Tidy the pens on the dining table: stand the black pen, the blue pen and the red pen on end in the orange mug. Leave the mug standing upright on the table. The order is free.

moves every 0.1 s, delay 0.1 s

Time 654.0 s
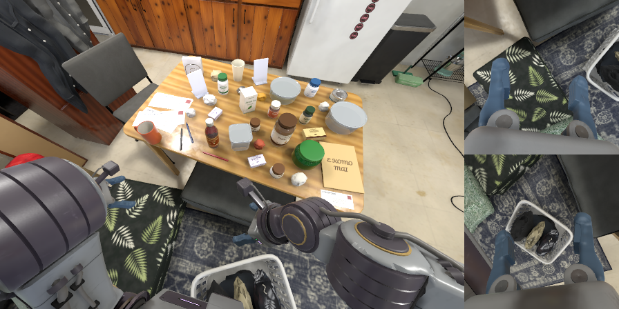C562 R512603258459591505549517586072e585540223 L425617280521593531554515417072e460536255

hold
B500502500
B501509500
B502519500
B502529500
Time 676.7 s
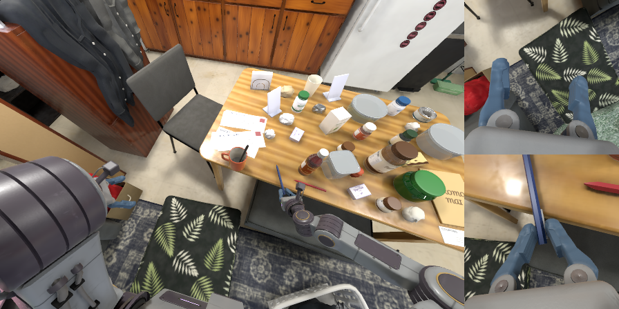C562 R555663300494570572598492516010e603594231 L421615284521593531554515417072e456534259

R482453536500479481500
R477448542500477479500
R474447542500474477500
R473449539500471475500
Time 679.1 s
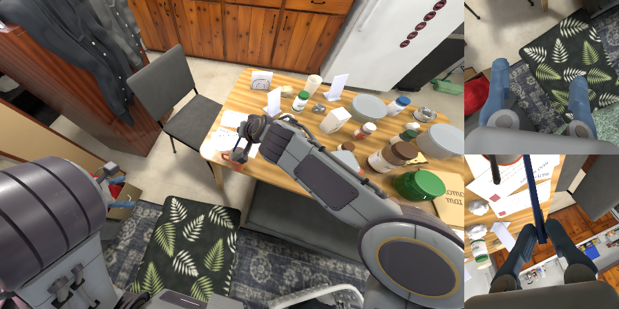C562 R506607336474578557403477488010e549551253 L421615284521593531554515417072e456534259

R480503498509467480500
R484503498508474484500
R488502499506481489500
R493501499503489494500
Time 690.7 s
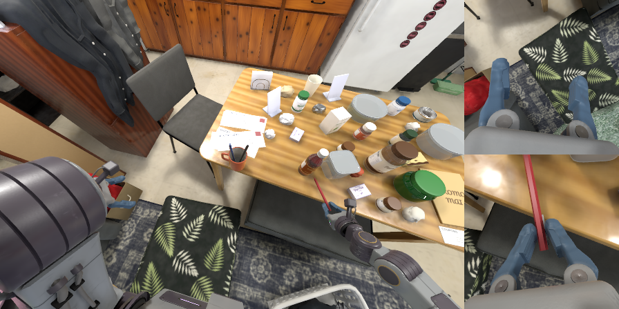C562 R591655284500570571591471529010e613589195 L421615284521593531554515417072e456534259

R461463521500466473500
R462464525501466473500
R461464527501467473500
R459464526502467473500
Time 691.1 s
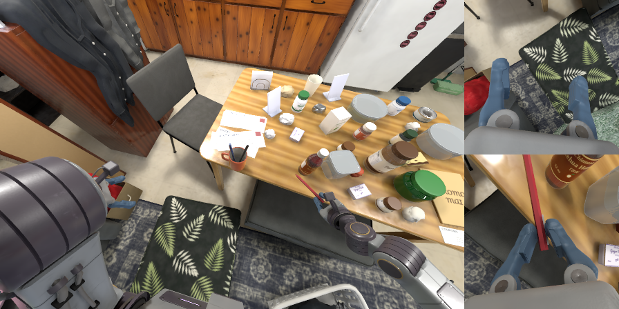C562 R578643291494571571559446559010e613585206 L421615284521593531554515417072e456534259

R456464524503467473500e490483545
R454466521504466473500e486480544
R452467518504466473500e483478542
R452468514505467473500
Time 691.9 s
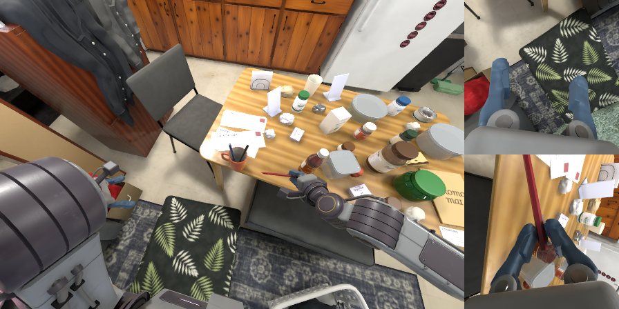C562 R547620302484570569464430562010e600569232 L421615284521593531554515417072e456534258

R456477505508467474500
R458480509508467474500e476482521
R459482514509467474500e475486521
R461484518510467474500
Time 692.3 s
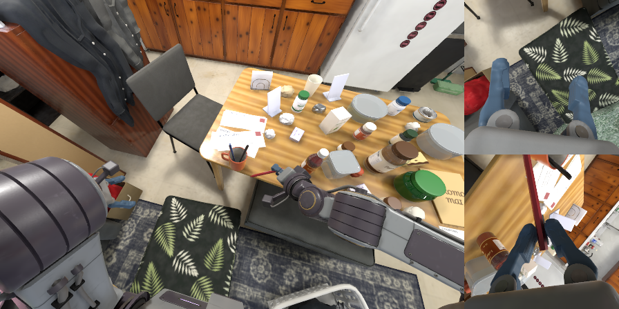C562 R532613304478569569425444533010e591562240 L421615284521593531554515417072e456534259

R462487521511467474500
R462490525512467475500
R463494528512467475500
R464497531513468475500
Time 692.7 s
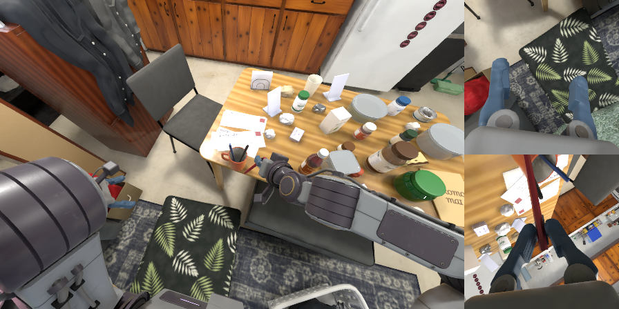C562 R517608313472568568405472488010e581559247 L421615284521593531554515417072e456534259

R466501531513469476500
R468503530513471477500
R474503525511476482500
R482503518508483487500
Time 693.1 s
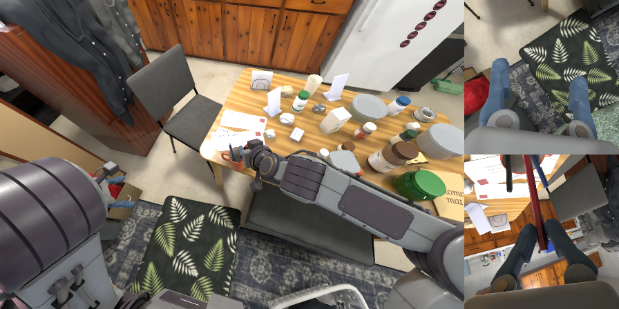C562 R505609323466567566411501454010e570558252 L421615284521593531554515417072e456534258

R491502510505491493500
hold
hold
hold
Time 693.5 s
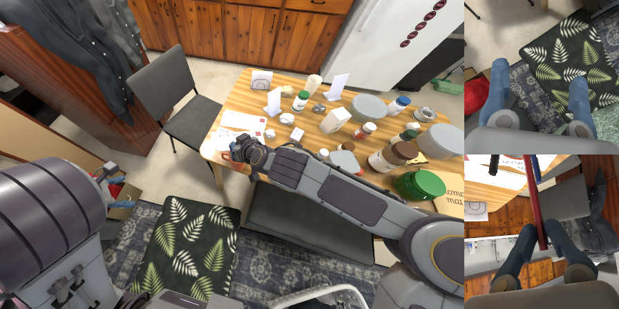C562 R503609325465566567416509447010e567558253 L421615284521593531554515417072e456534259

R500500500500500500500
hold
R500503500
R500510500
R500522500
R500535500e502521509
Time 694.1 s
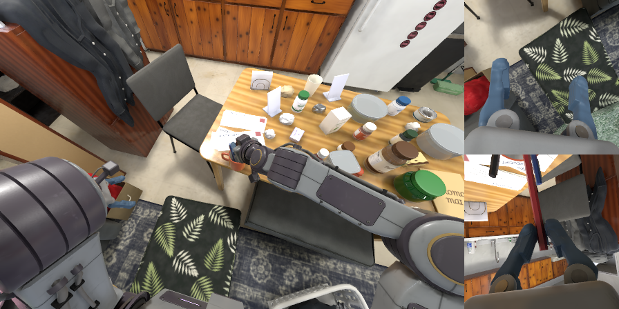C562 R503614325465566567416509447010e567559254 L421615284521593531554515417072e456534259

R500545501e503527510
R501551500499500500500e501530511
R501547500e500528509
R500539500
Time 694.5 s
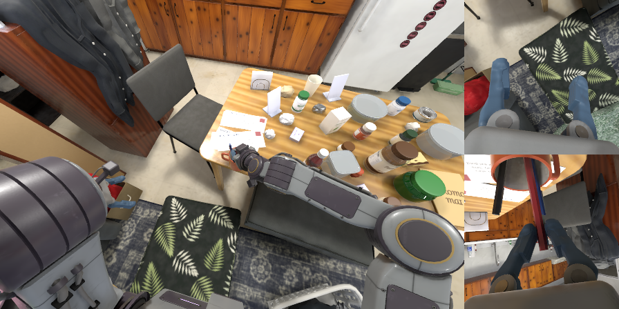C562 R503628325465566566416509447010e568569257 L421615284521593531554515417072e456534259

R500528500
R500518500
R500509500500500501517
hold
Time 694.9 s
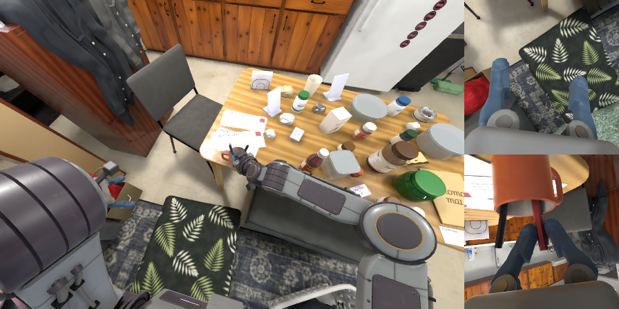C562 R503636325465566566416509447010e567573259 L421615284521593531554515417072e456534259

hold
hold
R500500500
hold
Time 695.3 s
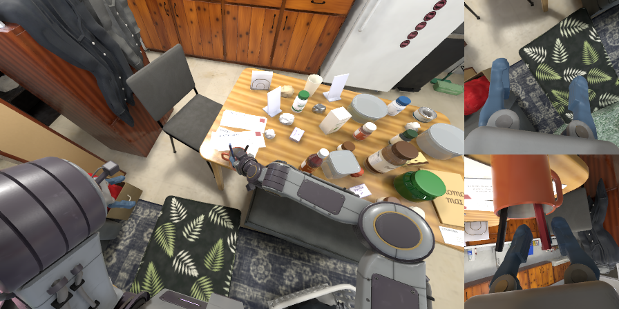C562 R503636325464566566416508447027e567573259 L421615284521593531554515417072e456534259

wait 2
R501496498
R502490494
R504481489
R506474484500499500540
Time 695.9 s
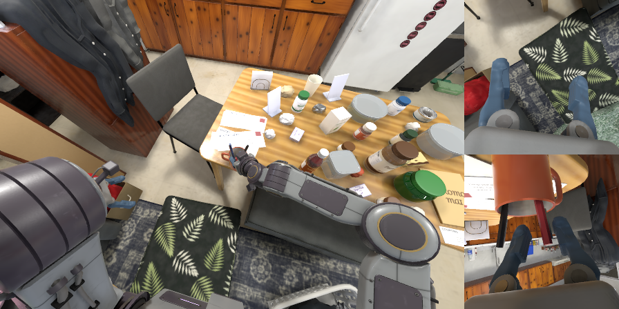C562 R504632323464566566416508447027e569571258 L421615284521593531554515417072e456534259

R509469477500499499540
R511468469500500499540
R514471460500500500540
R515475454500500500536
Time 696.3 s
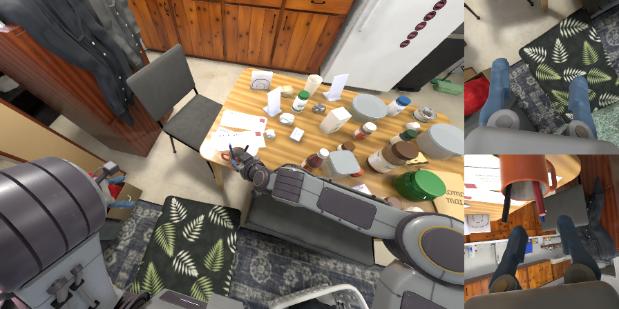C562 R507623314465566566416509447044e575563252 L421615284521593531554515417072e456534259

R514482459e523485479
R511487468
R506493482
hold
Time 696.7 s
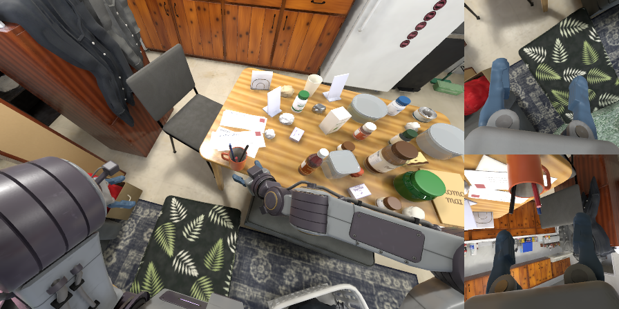C562 R511617302464566566416509446072e582558246 L421615284521593531554515417072e456534259

hold
hold
hold
hold
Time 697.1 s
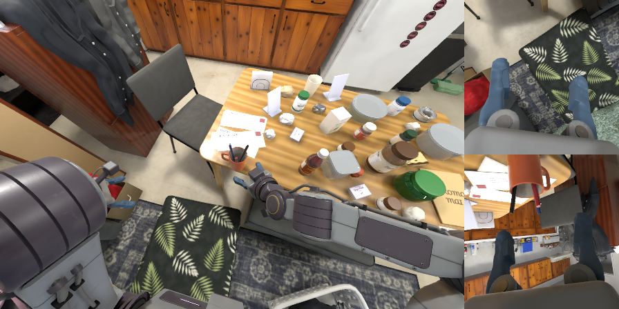C562 R511617302464566566416509446072e582558246 L421615284521593531554515417072e456534259

hold
hold
hold
hold
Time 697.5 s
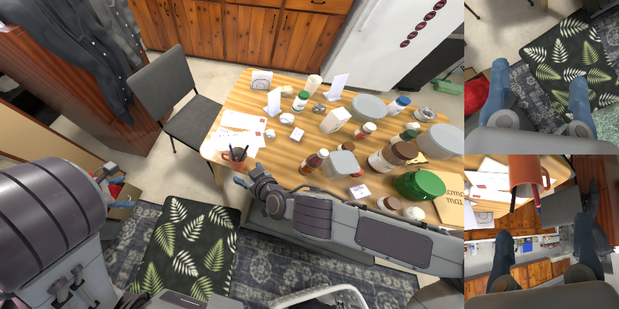C562 R511617302464566566416509446072e582558246 L421615284521593531554515417072e456534259

done
